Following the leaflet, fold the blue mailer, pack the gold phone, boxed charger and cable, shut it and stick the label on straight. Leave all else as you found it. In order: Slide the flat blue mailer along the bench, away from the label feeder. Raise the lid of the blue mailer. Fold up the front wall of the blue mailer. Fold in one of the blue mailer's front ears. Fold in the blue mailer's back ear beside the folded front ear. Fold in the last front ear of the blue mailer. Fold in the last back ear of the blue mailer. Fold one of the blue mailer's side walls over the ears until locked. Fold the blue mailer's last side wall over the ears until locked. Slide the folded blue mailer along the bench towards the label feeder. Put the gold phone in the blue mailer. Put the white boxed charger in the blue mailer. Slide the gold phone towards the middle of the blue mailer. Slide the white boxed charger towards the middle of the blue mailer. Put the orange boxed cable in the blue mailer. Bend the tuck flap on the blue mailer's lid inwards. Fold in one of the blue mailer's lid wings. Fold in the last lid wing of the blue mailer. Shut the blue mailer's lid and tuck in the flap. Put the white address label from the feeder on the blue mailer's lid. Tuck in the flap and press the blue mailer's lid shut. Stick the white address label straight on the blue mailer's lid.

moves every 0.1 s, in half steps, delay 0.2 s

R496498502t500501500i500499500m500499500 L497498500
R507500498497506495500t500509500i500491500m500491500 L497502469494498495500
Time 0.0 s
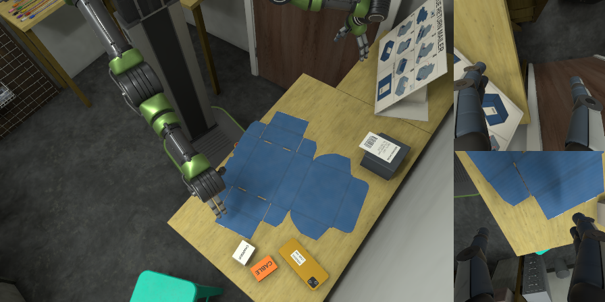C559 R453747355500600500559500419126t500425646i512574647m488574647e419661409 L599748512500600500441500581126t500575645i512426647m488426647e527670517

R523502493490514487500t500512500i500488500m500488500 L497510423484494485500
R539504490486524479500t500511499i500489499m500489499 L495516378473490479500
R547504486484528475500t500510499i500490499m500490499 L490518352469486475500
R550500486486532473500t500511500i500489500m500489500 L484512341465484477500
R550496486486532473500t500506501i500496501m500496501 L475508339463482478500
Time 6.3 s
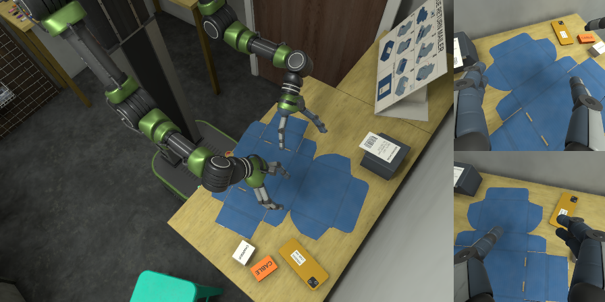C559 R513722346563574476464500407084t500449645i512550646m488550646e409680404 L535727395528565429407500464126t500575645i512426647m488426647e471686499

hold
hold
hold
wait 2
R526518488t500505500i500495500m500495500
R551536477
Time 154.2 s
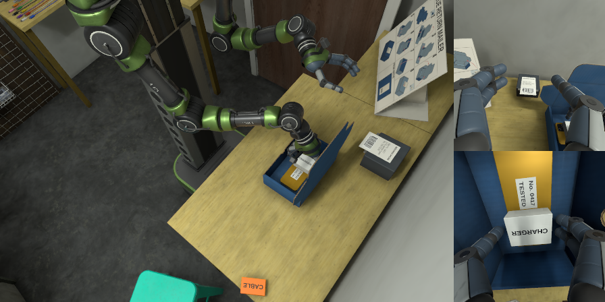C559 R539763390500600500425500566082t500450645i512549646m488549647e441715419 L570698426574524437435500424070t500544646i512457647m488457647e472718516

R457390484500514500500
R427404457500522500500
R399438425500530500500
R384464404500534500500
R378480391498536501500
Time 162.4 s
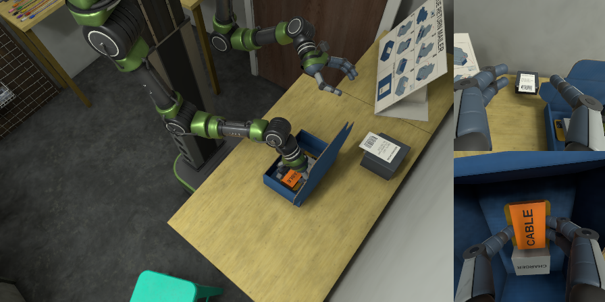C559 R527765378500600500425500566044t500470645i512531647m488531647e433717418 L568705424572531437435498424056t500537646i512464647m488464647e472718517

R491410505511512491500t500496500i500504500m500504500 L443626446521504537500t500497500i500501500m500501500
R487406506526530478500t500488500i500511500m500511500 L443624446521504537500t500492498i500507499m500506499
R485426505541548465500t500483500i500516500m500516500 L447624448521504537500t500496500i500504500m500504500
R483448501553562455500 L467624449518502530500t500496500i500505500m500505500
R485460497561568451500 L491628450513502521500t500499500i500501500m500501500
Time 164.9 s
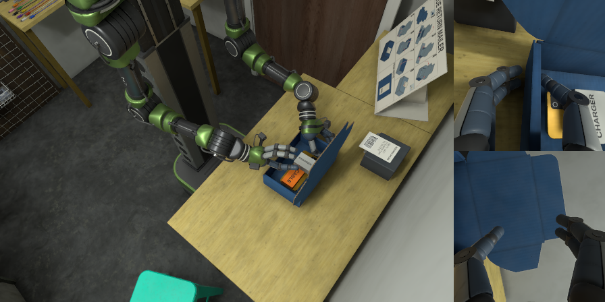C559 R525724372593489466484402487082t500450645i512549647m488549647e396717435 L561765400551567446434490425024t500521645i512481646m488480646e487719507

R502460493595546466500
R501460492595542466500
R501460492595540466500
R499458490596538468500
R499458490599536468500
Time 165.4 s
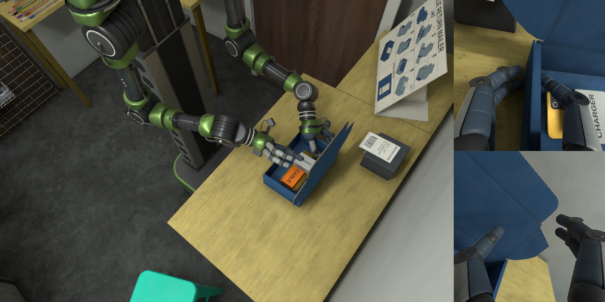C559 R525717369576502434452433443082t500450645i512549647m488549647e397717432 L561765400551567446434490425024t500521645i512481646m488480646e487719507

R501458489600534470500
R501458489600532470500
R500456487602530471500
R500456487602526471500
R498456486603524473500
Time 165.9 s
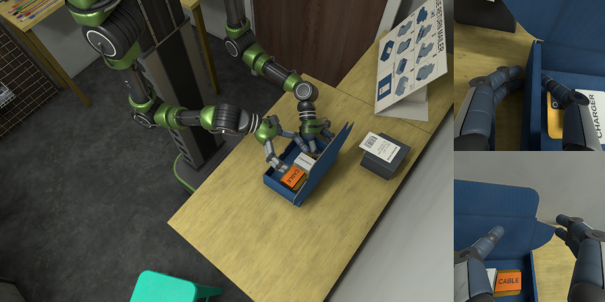C559 R525709367562534430428490431082t500450645i512549647m488549647e405719428 L561765400551567446434490425024t500521645i512481646m488480646e487719507

R500458484603522473500
R503460482604520474500
R510464481604516474500
R522470479603514475500
R544480475590510479500
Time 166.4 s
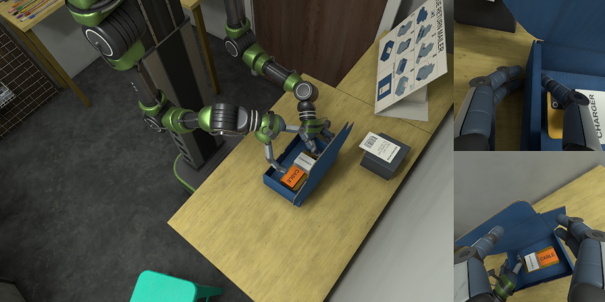C559 R525702364562564456422545457082t500450645i512549647m488549647e417719422 L561765400551567446434490425024t500521645i512481646m488480646e487719507

R564490474572506483500
R557496480546504489500
hold
hold
L497498503
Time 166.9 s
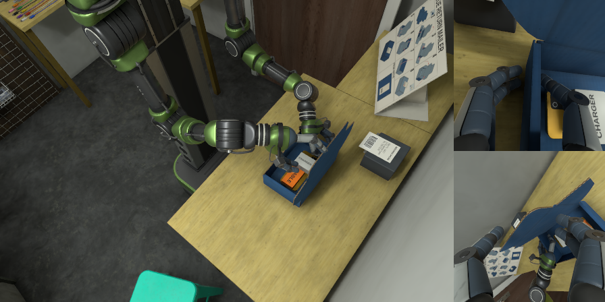C559 R535700360569571488428568491082t500450645i512549647m488549647e428717412 L561765400551567446434490425024t500521645i512481646m488480646e487719507

hold
hold
R503524497t500496500i500504500m500504500 Lt500496500i500503500m500504500
R503548495 Li500504500m500505500
R502568496 Lt500495500i500504500
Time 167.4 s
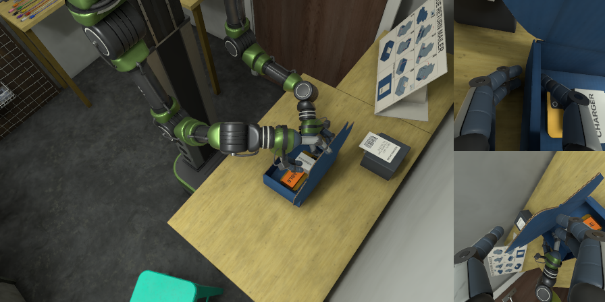C559 R535700360569571489428569493082t500450645i512549647m488549647e428717412 L561765400551567446434490425024t500521645i512481646m488480646e487719507

R500570500502496499500 L498500501499500498500t500495500i500504500m500505500
R500554503502480499500 L497514503495500494500t500496500i500504500m500505500
R500532506500462500500 L495528504491498489500t500495500i500504500m500505500
R502512506500446500500 L495528504t500495500i500504500m500501500
R502502506499440498500 L495528504t500501500i500504500
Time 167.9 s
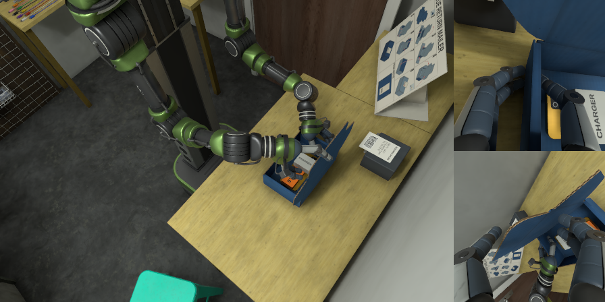C559 R536711359570571493428569490089t500446645i512553647m488553647e426718413 L561766400552565445434490426010t500514645i512487646m488487647e486719507

R500500506499442498500 Lt500501500i500504501m500499500
R495498507499446498500 Li500505500
R494498508496452498500 Li500506500
R494498508496454498500 Lt500492497i500505497m500505498
R495500510492456499500 Lt500480490i500514492m500514494
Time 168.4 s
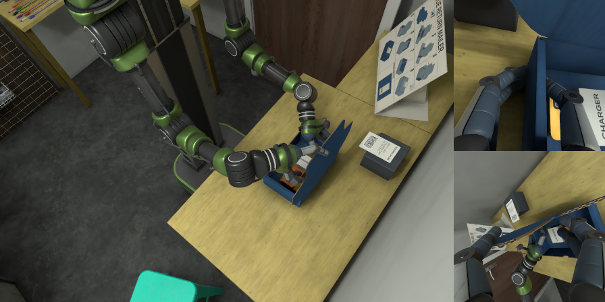C559 R536712361568571518437569464091t500446645i512554646m488553647e433714403 L561766400552566445434490425008t500515646i512491647m488488646e487719507

R496502511487456503500i500497500 Lt500470482i500522487m500522489
R495504512482458507500 Lt500468480i500524486m500522489
R495504515478460508500i500496501 Li500524487m500521490
R496506517474466509500i500495501 Lt500470482
R497508518469470510500i500494501
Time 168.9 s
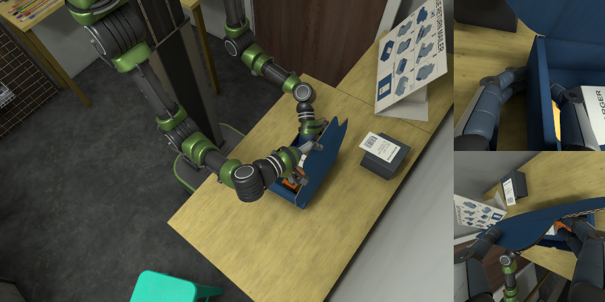C559 R535713363559574532449565443092t500445645i512556646m488553647e439711396 L562767400554562444434490425003t500512644i512492646m488492644e486719508

R499510517465474511500
R500512516462476511500t500502501i500493501
R500510513470482508500t500503501
Rt500504501i500493501
hold
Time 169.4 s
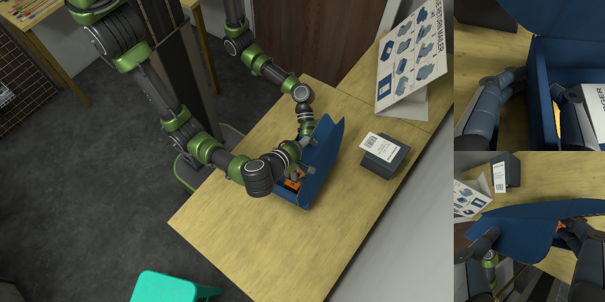C559 R533714366548584526457549424093t500444645i512555647m488553647e443709395 L562767400555562444435490425003t500512644i512491646m488492644e486719508

Rt500505501i500494500
Ri500494500
hold
Rt500504501
R503504503496498501500t500500501i500500501m500505500
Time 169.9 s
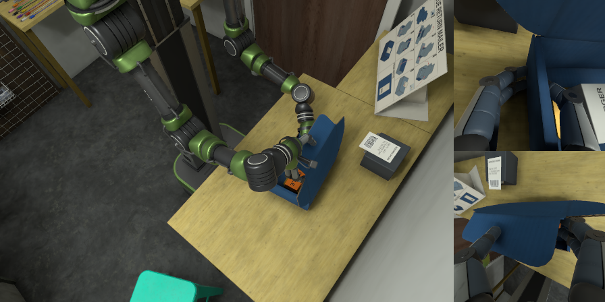C559 R533715367547585524458545421090t500445646i512552647m488553647e443709395 L562767400555562444435490424003t500512644i512491646m488492644e486719508

R501506502491498505500t500489501i500511501m500513500
R500506503485498507500t500483500i500517500m500515500
R498506501479498510500t500483499i500516499
R496508501477498510500t500489498i500514498
R494510500475500511500i500510498
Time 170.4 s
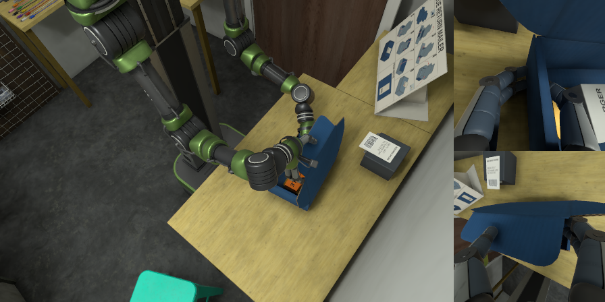C559 R533715367545587521458541419116t500432646i512563648m488566647e444709395 L561767400556562445435490424003t500512644i512491646m488492644e486719508

R494512500474500512500t500500501i500504499m500499501
R497512500472500513500t500511504i500494501m500493502
R497514500470500515500t500522507i500486503m500487503
R499516498469504516500t500532508i500479504m500481503
R499520496469506516500t500530506i500481503m500485502
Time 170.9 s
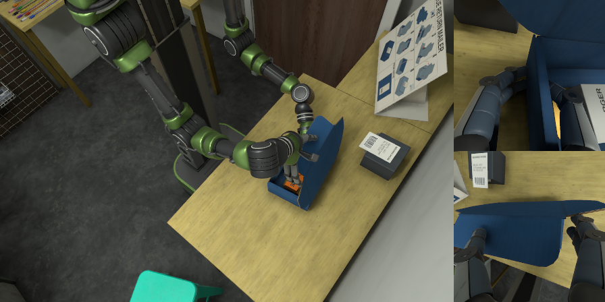C559 R532717366539592508455526415126t500423644i512569647m488565648e445709397 L561767400556562445435490424003t500512644i512491646m488492644e486719508

R499522496470508518500t500521503i500488501m500494501
R500524494472510516500t500509501i500500499m500504500
Rt500503499m500504498
R499516496487506509500t500497499i500510499m500510498
Rt500484496i500516497m500516497
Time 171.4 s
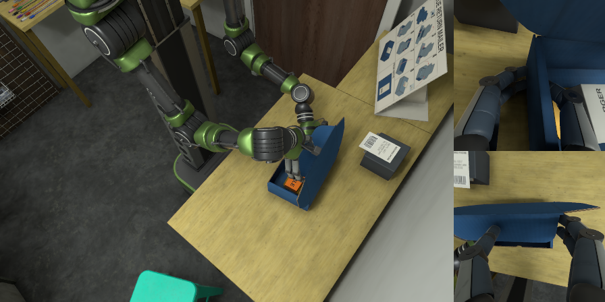C559 R532719366530595490450507414092t500443649i512553650m488553650e446710401 L561767400556562445436490424003t500512644i512491646m488492644e486719508

Rt500483495i500513497
Rt500485495
R500502500
hold
Rt500499500
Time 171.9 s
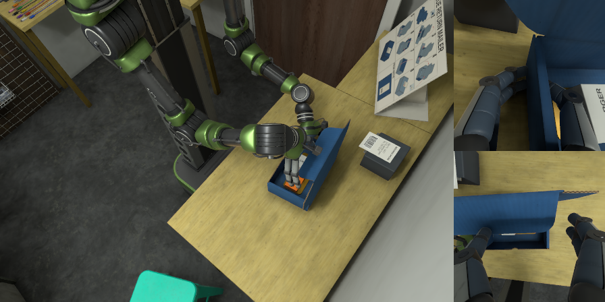C559 R532720365528595486448502414126t500425644i512568647m488568647e446710401 L561767400556562445435490424003t500512644i512491646m488492644e486719508

Rt500501501 L494516502
R495500510500506500500t500503501 L495516507498508501500
R488500520500510500500t500504502 L493516511498514501500
R482502528498514501500t500505502 L495516515498518501500
R480502533498516501500t500505502 L494516521498520501500
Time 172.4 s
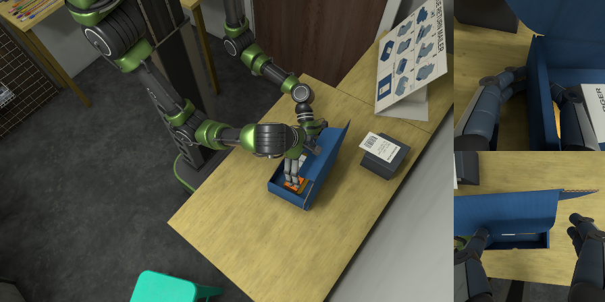C559 R531720366527595486447503415126t500425644i512569646m488569647e445711402 L562767400555562444434490425003t500512644i512492646m488492644e486719508

R480502535498518501500t500505502 L494516524498520501500
R482500534498516501500t500505502 L492516525498520501500
R485500526498512501500t500505502 L493516522
R492500515t500505501 L493516516498512501500
Rt500505501
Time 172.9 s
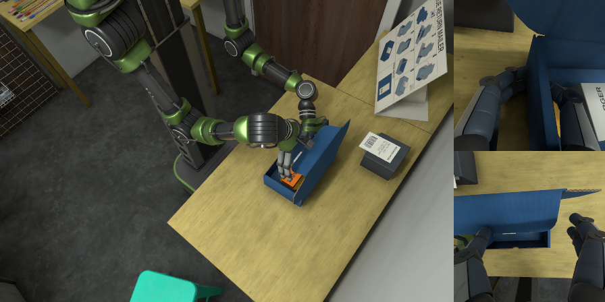C559 R528720372526595483439502421124t500428645i512569646m488569647e441713406 L561767402549562439428490432003t500512644i512492646m488492644e486719507

hold
hold
hold
R486462493t500510500i500491500m500493499
R472424482t500513500i500488500m500489499
R457408453502502499500t500512500i500488500m500489500
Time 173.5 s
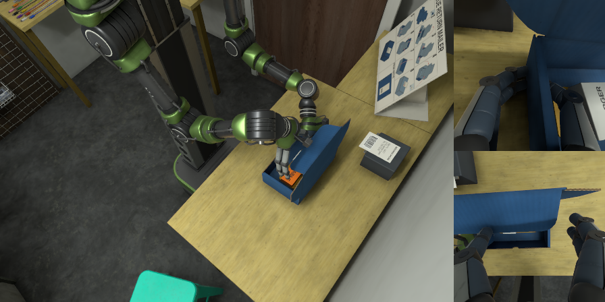C559 R527719373525595483438502422116t500433646i512566647m488567647e440713407 L561767402548562438426490433003t500512644i512492646m488492644e486719507

R449424425505502496500t500512500i500488500m500488500
R446458396510502494500t500512500i500488500m500488500
R447486377515502490500t500512500i500488500m500488500
R448508365518504487500t500512500i500488500m500488500
R450516361520504486500t500512500i500488500m500488500
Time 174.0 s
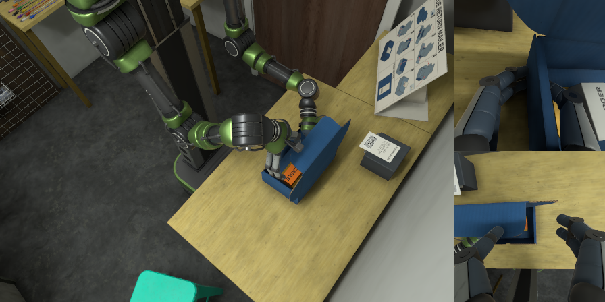C559 R518707358528595487437508423077t500453645i512547647m488548647e442710397 L561767402548562437426490434003t500512644i512492646m488492644e486719507

R451522363520504486500t500512500i500488500m500488500
R456530369522502489500t500503500i500498500m500498500
R476564389532496494500t500514497i500489498m500489498
R500600413543492500500t500501500i500499500m500498500
R519624439548486504500t500513497i500490498m500490498
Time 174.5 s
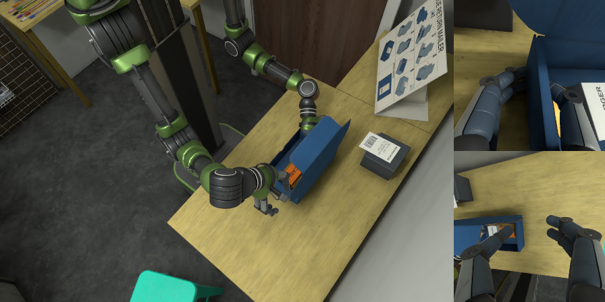C559 R509713332536593501437525426049t500468645i512533646m488534646e439706383 L561767402548562437426490434003t500512644i512492646m488492644e486719507

R530630461546484505500t500497501i500500501m500499501
R535624486538480502500m500500501
R541614507530476501500
R542602525523474499500
R542576546516478500500
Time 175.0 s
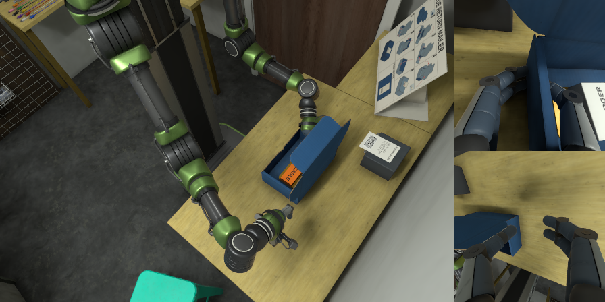C559 R515737324532589532445545429043t500469645i512530647m488530647e445694369 L561767402548562437426490434003t500512644i512492646m488492644e486719508

R536546564510484502500
R511522572506494500500
R482510571504504499500
R460504573503518495500
R454502576504530489500
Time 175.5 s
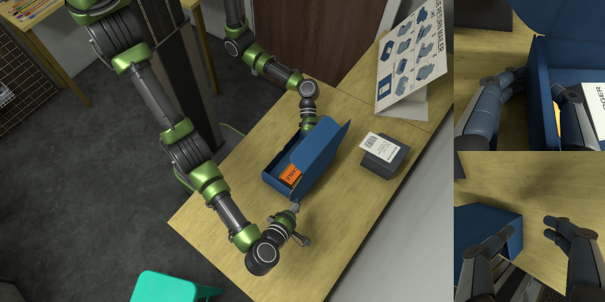C559 R519747334528586542452551428044t500469645i512530647m488530647e449693370 L561767402547562437426490434003t500512644i512492646m488492644e486719508

R464500584500538482500
R479498589495544475500
R497492592484546475500
R514488590472550477500
R529486580462546477500t500496501 L497514508
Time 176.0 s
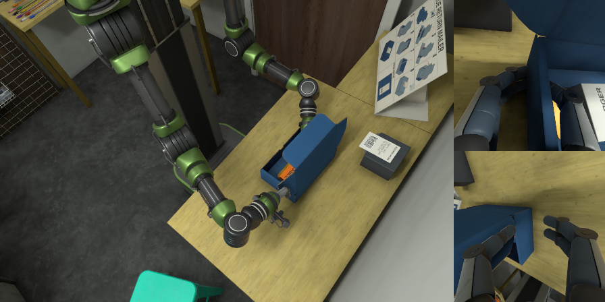C559 R514747349547583531442555440042t500471645i512530647m488530647e432712395 L561767403546561436425490435003t500512644i512492646m488492644e486719507

R539488567455540475500
R544488549449532475500t500492502
R546490532448524476500t500491502
R547490518451516479500t500491502
R546490508453510482500t500491501
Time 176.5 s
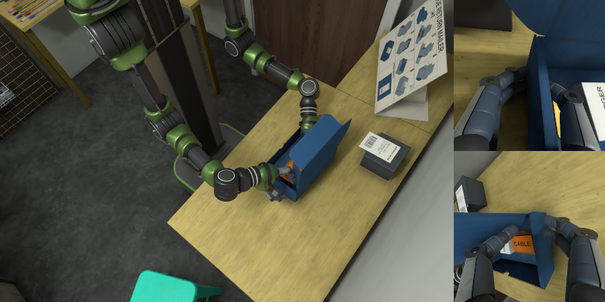C559 R521745360563577493435549442041t500472645i512530647m488530647e418719418 L561767403546561436425489435003t500512644i512492646m488492644e486719507

R548490498463508484500
R548492491474508485500t500495500
R536496490485506489500
R523498493t500498500
hold
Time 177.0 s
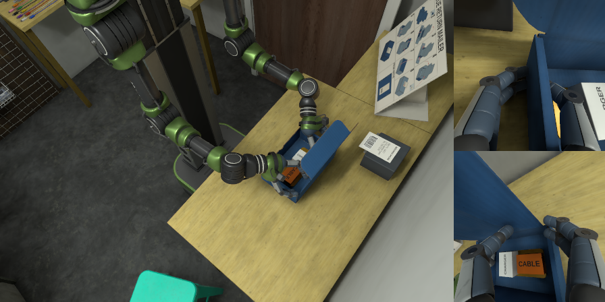C559 R530743359570566472436541435048t500465646i512530647m488530647e416719422 L561767403547562437425490434003t500512644i512492646m488492644e486719508

Rt500499500
hold
Rt500499500
hold
Rt500500501
hold
R498500501
R474500519
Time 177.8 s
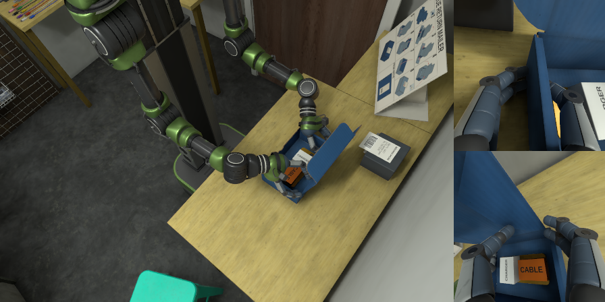C559 R531743359571565471436541435046t500467646i512530647m488530647e417719421 L561767403548562437426490434003t500512644i512492646m488492644e486719508

R443500538
R413500548
R396500547t500501500
R416500535t500501499
hold
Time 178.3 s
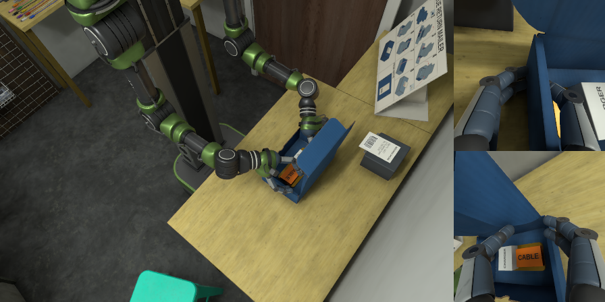C559 R520743365571565471436541435046t500467646i512530647m488530647e408719430 L561767403548562437426490434003t500512644i512492646m488492644e486719508

hold
R494500502
hold
hold
hold
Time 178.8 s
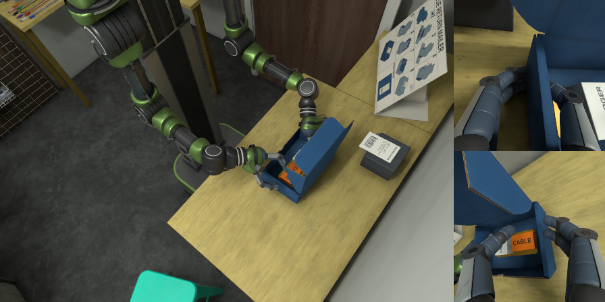C559 R514743367571565471436541435045t500468645i512530647m488530647e404718434 L561767403548562437426490434003t500512644i512492646m488492644e486719508

hold
R501500502
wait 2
R500498506484500511500t500507500i500495500m500492500 L497506505t500482492i500514494m500511496
R497496508469498522500t500511500m500490500 L497500505t500498500i500502500m500501500
R496498511458496528500t500506500i500495500m500495500 L497496505t500501500i500499500m500499500
R500506506457496529500t500505500i500495500m500495500 L495488507501502502500t500502500i500498500m500498500
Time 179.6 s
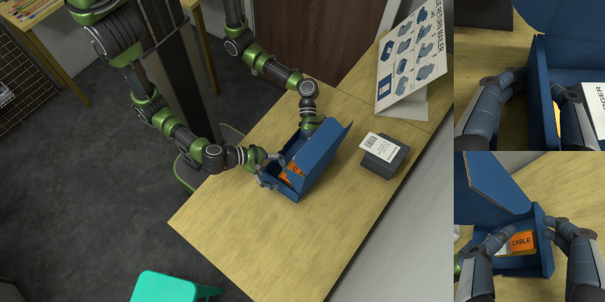C559 R514743367568566467434534432035t500474645i512527647m488525647e403718434 L561767403547562437426490434004t500513645i512491646m488492644e486719508

R512536492469496522500i500495500 L489462512504502505500t500503499i500497499m500497500
R526568478t500506499i500496499m500495499 L482432518508504506500t500507499i500490499m500492500
R536596469t500501500i500497500m500499500 L472414526508502506500t500517500i500482500m500483502
R540606463i500499500 L463408534i500483501m500483502
R535596467 L457408539503500503500t500509501
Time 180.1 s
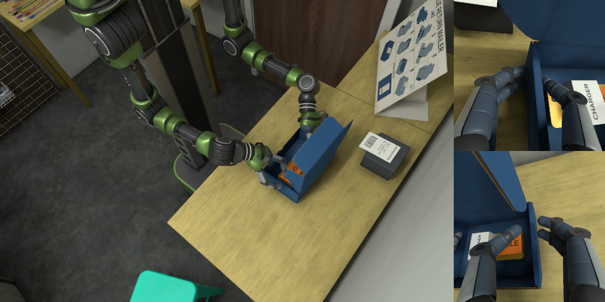C559 R517751365560567456433511427022t500480645i512521646m488519646e405718431 L559759405545565439425490435024t500523645i512481646m488482645e484719510

R526576475 L463410542501500504500
R515548487 L503430550508500522500m500497500
R508524494 L549454558515500542500
R503510497 L590472565521498558500i500499500
L610484564525500566500
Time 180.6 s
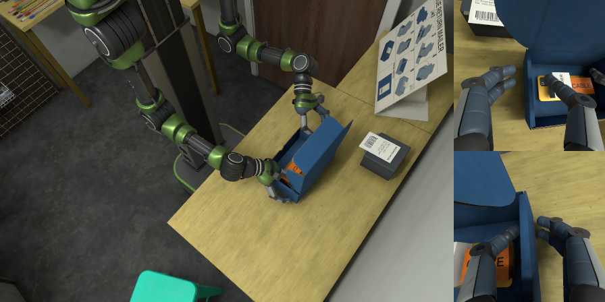C559 R522765361560567456433511426024t500479645i512520647m488520647e410719427 L555744414538572442426485434044t500532646i512470647m488470646e481719512

L618490546524504569500
L622494519523508567500
L617496489518514564500
L612498465514516559500
L591500446512522551500
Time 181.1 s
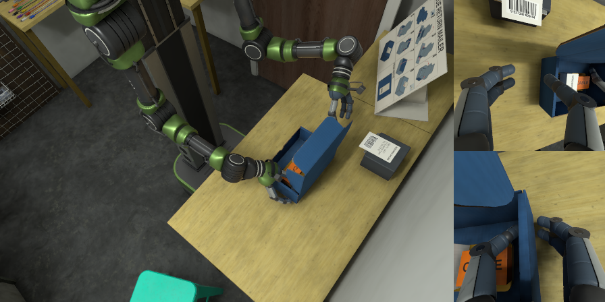C559 R522766360560567456433511426024t500479645i512520647m488520647e411719426 L577743421499588453435464433045t500532646i512470647m488470646e512714495

L562502437511530541500
L534504432510536531500
L513502444508532522500
L501500465
hold
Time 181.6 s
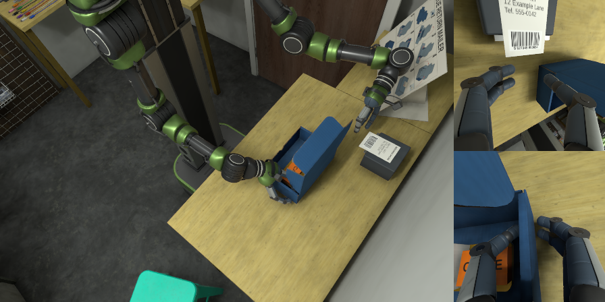C559 R522766360559567456433511426024t500479645i512520647m488520647e411719426 L589744409466587464435451442045t500532646i512470647m488470646e543694479

hold
hold
hold
Rt500501500i500499500m500498500
Rt500504500i500495500m500495500
